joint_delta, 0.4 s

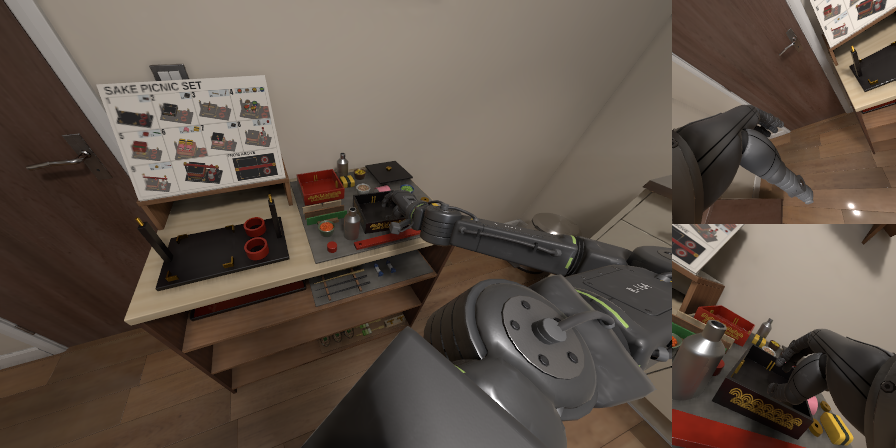R joints 102 123 -118 134 5 -41 90, 382 -504 922, 52 -14 -84, 69 -51 51, 24, tips 13 21 105, 20 57 106, 5 57 105, -9 34 56, -18 33 50. L joints 7 116 21 114 106 -70 33, 429 340 1162, 0 0 -100, -100 0 0, 81, tips 13 10 103, 18 -89 104, 3 -90 105, -11 -90 102, -24 -88 86. Torso joints 655. Base. Head -42 43. Camera 112 -56 1331, 54 -50 -68, -67 -74 0

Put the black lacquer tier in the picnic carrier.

R502503497502495501502498t500501500i500499500m500499500r500500499l501500500 L504501498500502498499500 B500500500 E501500
